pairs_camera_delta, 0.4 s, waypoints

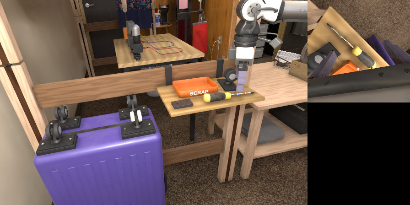R 292 -74 673, 7 87 48, -32 48 -82, 110. Base. Camera 1101, -7 -87 -48

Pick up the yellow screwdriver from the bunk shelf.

position x=-3 y=+0 z=+0 rotation rx=+0.3 ry=+3.5 rz=+2.0 | base forward=-1 left=-1 turn_left=+0.0
